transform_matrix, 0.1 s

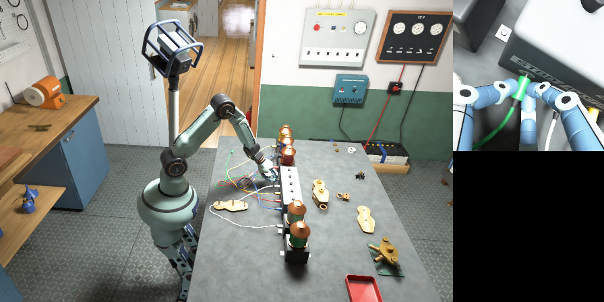R 527 193 49, 59 -5 -80, -1 -100 6, 6, tips 0 -22 145, 6 1 147, -4 2 146. Base. Camera 352 -1206 1196, -7 82 -57, 100 9 1
matrix: 0.807 -0.015 0.591 0.527 0.022 -0.998 -0.055 0.193 0.591 0.057 -0.805 0.049; gripper: 0.006; thumb: 0.000 -0.022 0.145; index: 0.006 0.001 0.147; middle: -0.004 0.002 0.146
base: 0.000 0.000 0.000

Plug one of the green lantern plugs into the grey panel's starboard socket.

matrix: 0.805 -0.017 0.593 0.527 0.020 -0.998 -0.055 0.192 0.593 0.056 -0.803 0.049; gripper: 0.021; thumb: 0.000 -0.004 0.137; index: -0.023 -0.013 0.123; middle: 0.022 -0.013 0.124
